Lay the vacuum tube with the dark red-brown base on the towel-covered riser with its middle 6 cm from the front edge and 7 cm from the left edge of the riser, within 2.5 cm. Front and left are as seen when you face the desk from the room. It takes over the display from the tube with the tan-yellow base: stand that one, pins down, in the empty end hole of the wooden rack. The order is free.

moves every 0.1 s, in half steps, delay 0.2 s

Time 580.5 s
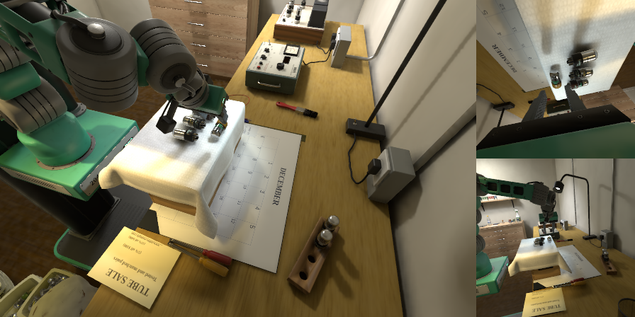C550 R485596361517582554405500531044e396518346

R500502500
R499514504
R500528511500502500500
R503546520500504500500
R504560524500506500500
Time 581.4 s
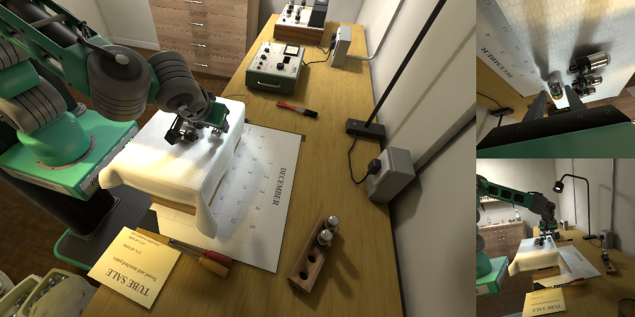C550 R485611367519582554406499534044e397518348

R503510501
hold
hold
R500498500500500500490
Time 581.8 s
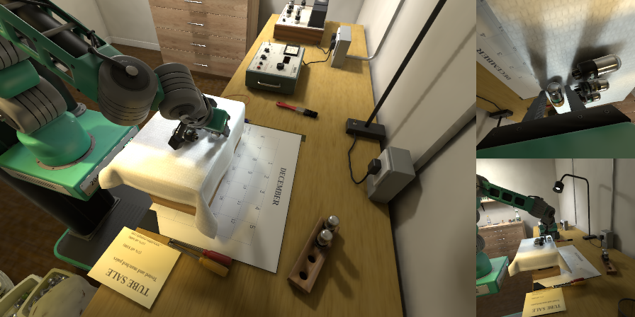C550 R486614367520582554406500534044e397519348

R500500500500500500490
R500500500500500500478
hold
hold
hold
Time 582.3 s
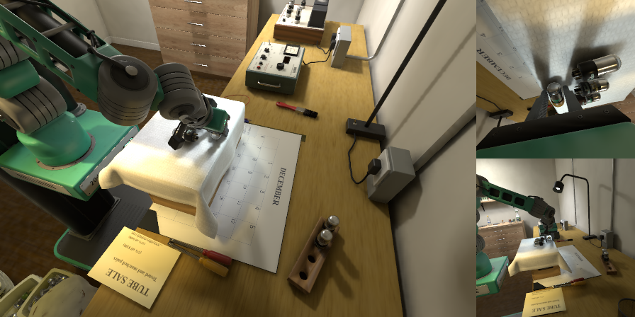C550 R486614368520582554406500534034e397519348

hold
hold
hold
R500500500500500500494
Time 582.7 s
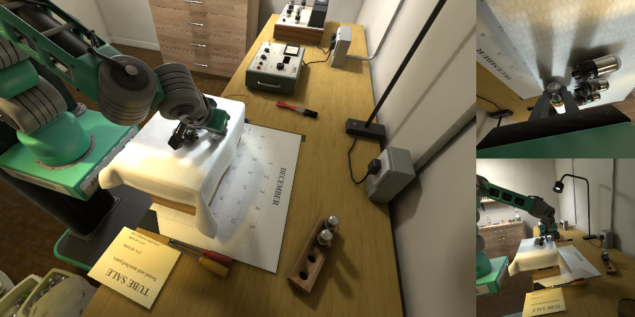C550 R486614368520582554406500534028e397519348

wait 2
R500492500
R501484497
R504476494497500499500
R511474488496498495500
R523476475492492488500
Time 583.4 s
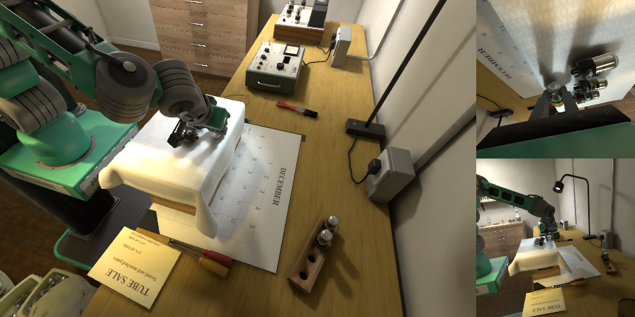C550 R486610367520582553406501534028e397518349

R533482461486488484500
R547494445479486478500
R558506435473482471500
R566520422467478467500
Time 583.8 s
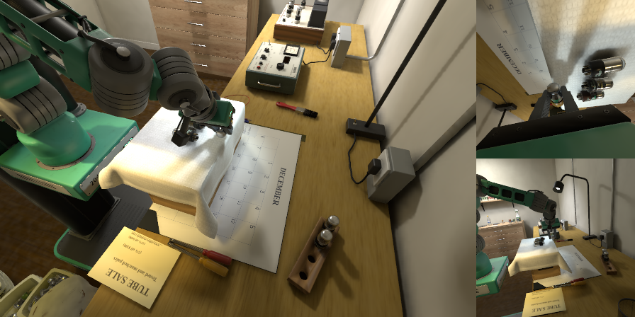C550 R493607359525584547404514526028e397518348

R569528414463476466500
R569534412461476467500
R566536411459476468500
R564538410456476471500
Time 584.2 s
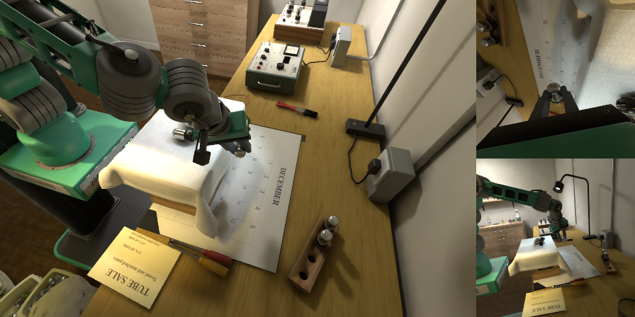C550 R508613340539587530409541500028e401521346

R560536411455476474500
R557534414453476474500
R555532415452476477500
R551530416450476479500
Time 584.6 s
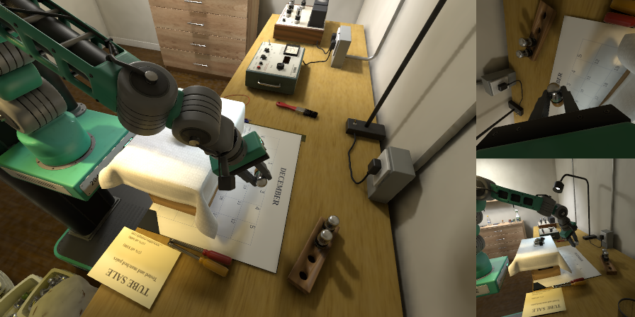C550 R520621322551585511420552469028e406525344

R549530417450476479500
R548526420449478482500
R546524420448478484500
R546520425448478484500
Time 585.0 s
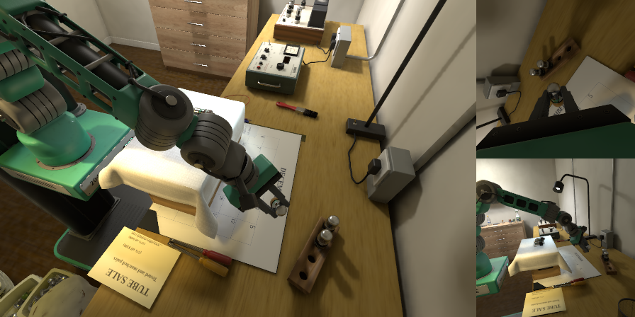C550 R529626308560580495432547443028e411530342

R540518427449480486500
R539516429447482487500
R536518434447482489500
R531518444454484491500
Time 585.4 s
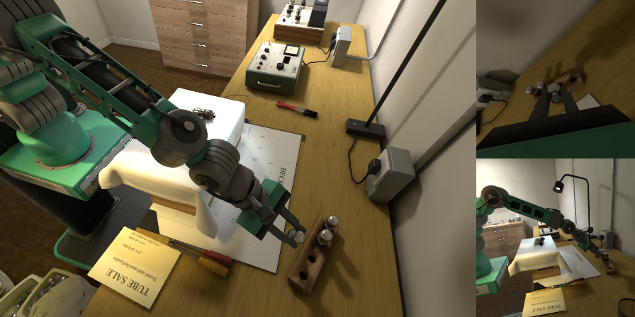C550 R537630292569569478446527420028e417536340

R524520453461486492500
R519520464468490494500
R514518474476494493500
R508516487486496496500
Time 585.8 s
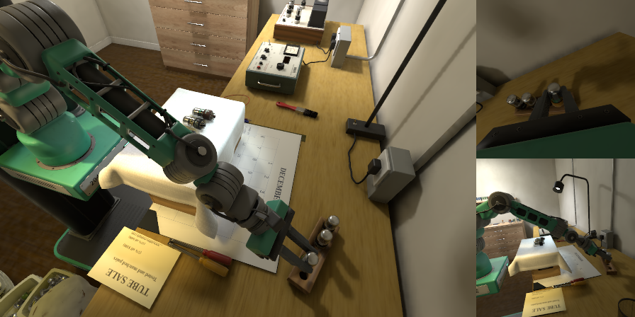C550 R543634282574558467456505410028e422543337

R502512495
R499508498
hold
hold
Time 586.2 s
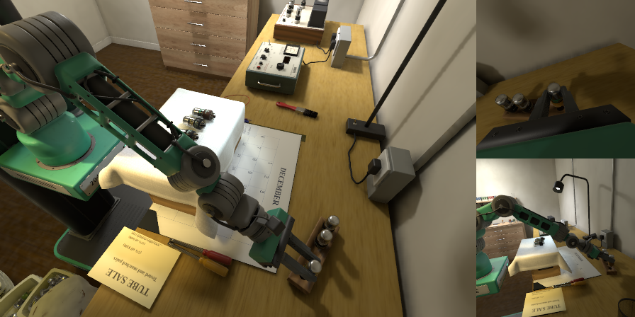C550 R544637280576555465458500409028e423545336

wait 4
R500502500
R498506501
R498512501
R496516501
R498516501
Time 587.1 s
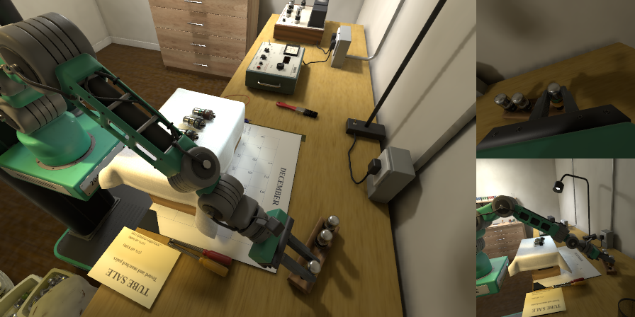C550 R544637281576555465458500409028e424546336

R498516501
R500516500
R500516500
R500510500499500498500
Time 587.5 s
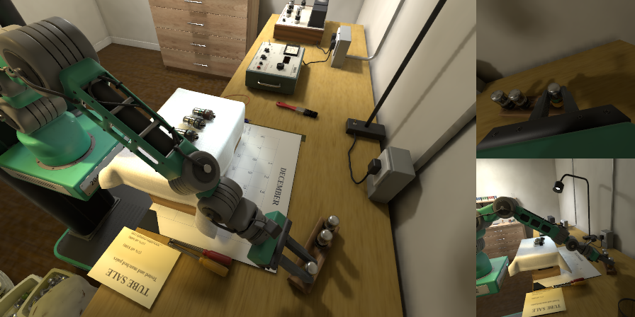C550 R543641281576555465458500409028e425547336

R500506500
hold
hold
R500502500500500500515
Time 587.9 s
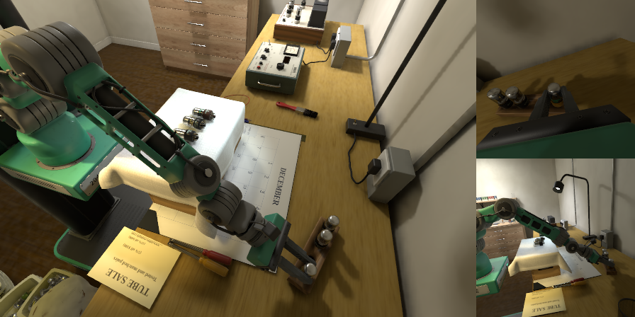C550 R543643281576554465458500409028e425548336

hold
hold
hold
hold
hold
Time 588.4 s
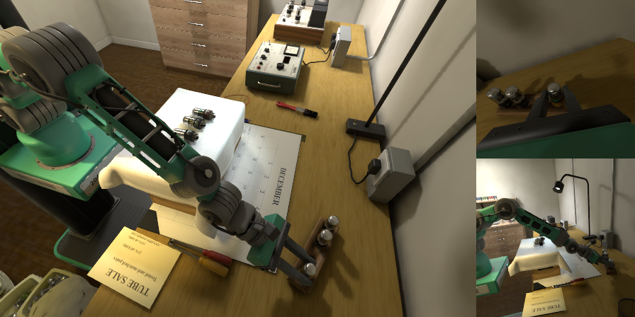C550 R543643281576554465458500409043e425549336

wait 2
R494490502
R489480506
R483464512501500502500
R478454522
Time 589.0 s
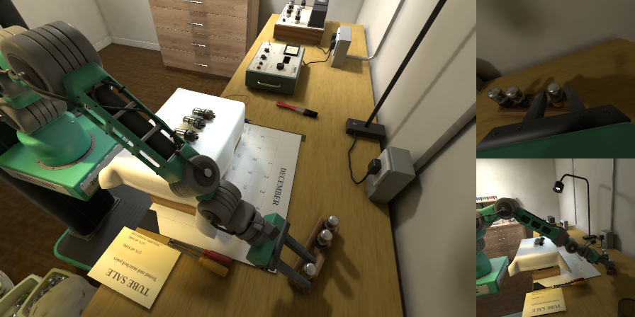C550 R542640281576554465458500409043e424547336

R475442538502500506500
R471438555501502508500
R471438569501502510500
R469444581504502511500
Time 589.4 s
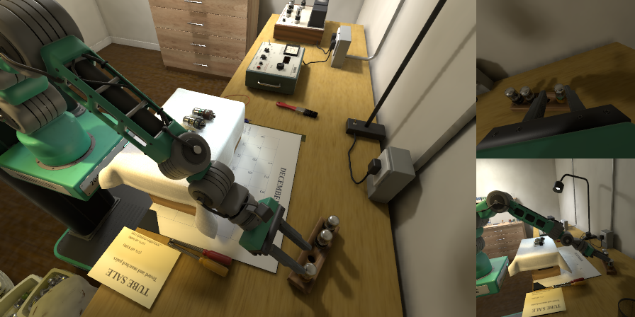C550 R537630289574557465457500410043e417537342

R465448588505502513500
R460454592503502514500
R457460594503502514500
R453466595503502514500
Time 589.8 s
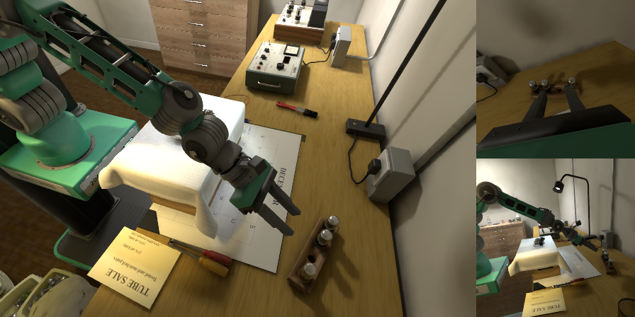C550 R529618309569564465456498410043e408526352

R448470594504502511500
R445472596504502511500
R439474593504500511500
R439476591502500512500
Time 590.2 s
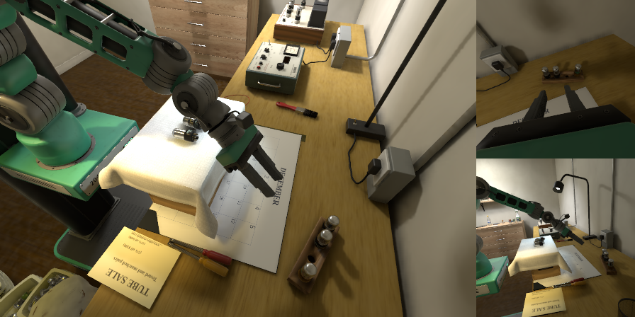C550 R520613326564569466456497410043e397520360

R436476590501500510500
R436476590503500509500
R433476587505500509500
R431476588505498509500
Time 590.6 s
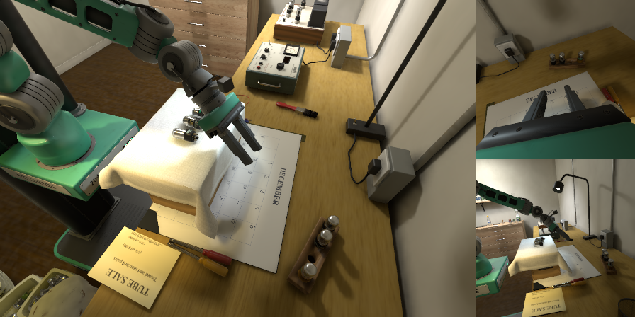C550 R507608344560573467456495410043e385516364

R431476586503498508500
R428478585505498507500
R425478582505498507500
R424478580506496506500
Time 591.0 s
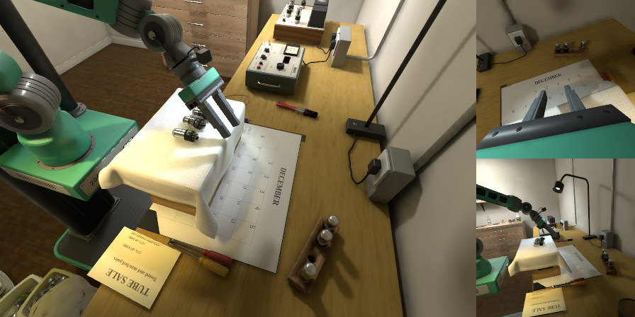C550 R492603362557577470458496409043e373514364

R422478580506496506500
R421478577506496506500
R430482565506496506500
R441484555506496506500
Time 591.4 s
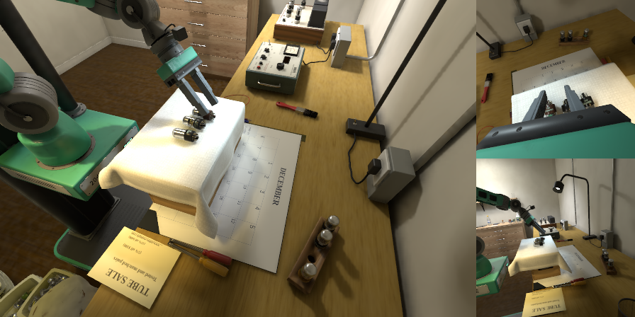C550 R476598378555579474460498408043e363513358

R457488541
R469492528503498503500
R486498514
hold
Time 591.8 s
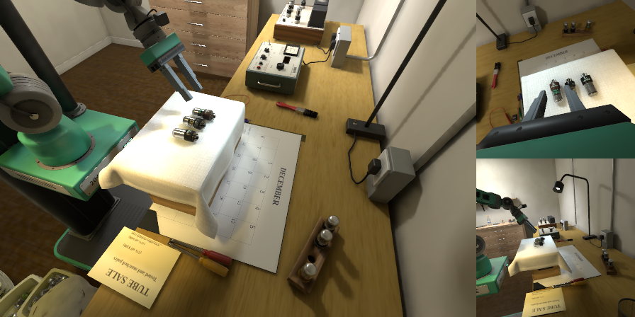C550 R467596387554581478462500407043e360514354

R501500502
hold
hold
hold
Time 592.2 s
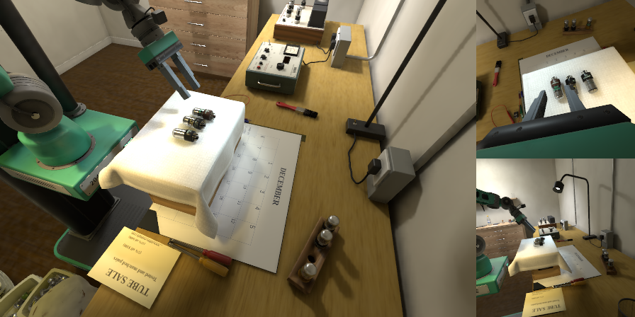C550 R466595387554582478463500407043e360514354

R502514499500498500500
R506528498500494500500
R511548496500492500500
R515560495500492500500
R517564494500494500500
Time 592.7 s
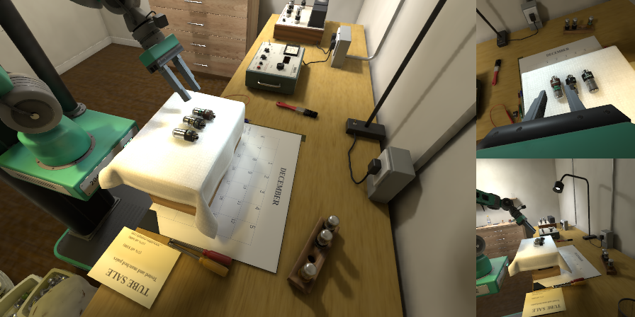C550 R467599387554582480465500406043e360514355

R515556495
R509538497502498499500
R506522498
R501508497500498500500
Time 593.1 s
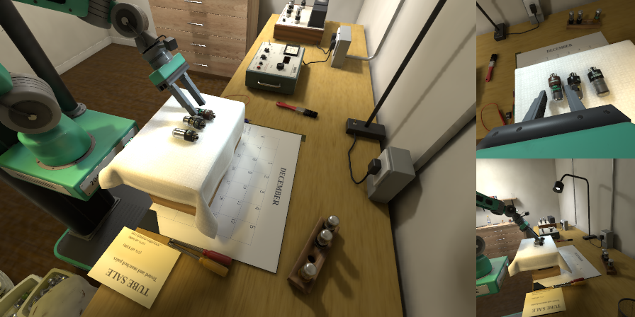C550 R470612386554582481468500405043e364514358

R500502500
hold
R500500500500500500479
hold
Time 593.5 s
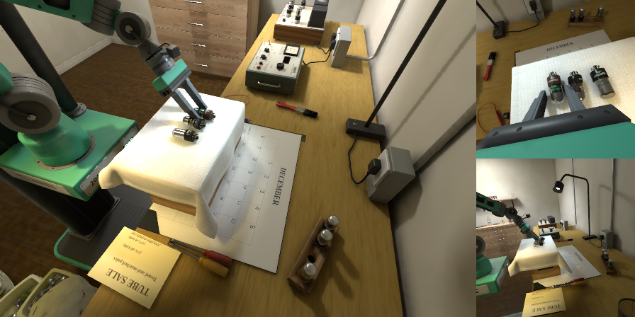C550 R471613386554582482469500405043e364514359

hold
hold
hold
hold
hold
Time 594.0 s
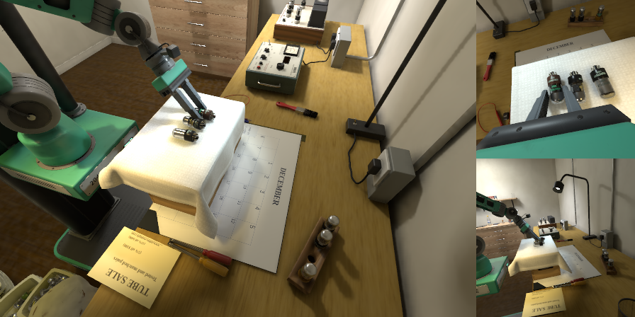C550 R471613386554582482469500405028e364514359

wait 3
R500490500
R500478500
R495464504
R487456511
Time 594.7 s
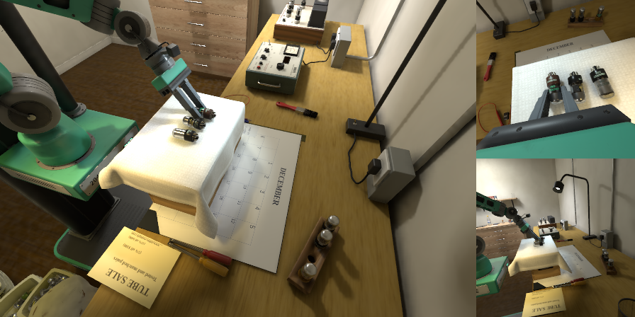C550 R471611386555582482469500405028e363514358

R470456523
R455468535
R441488544
R436506548
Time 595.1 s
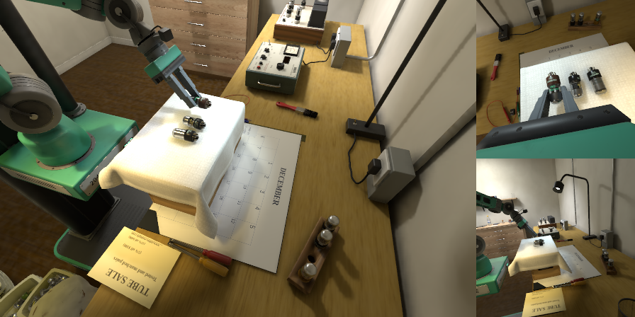C550 R464603391555582482469500405028e360514354

R442518541
R456524532
R472524518
R484520510
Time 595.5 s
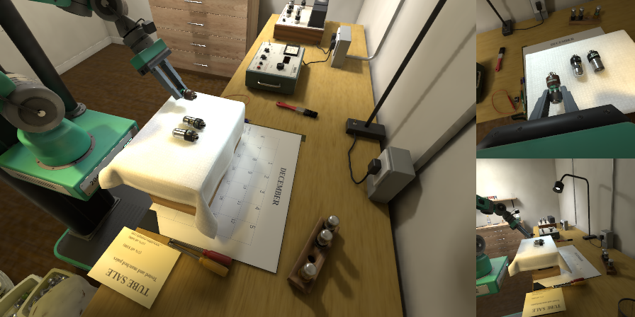C550 R454606399555582482469500405028e362515351

R493512505
hold
hold
hold
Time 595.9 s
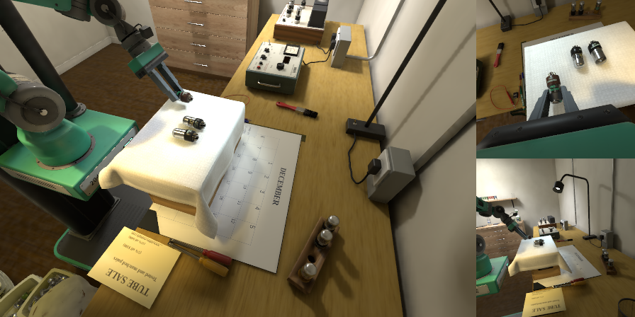C550 R452608400554582482469500405028e363515352

R500504500
R500510500
R500518500
R500522500
R500518500
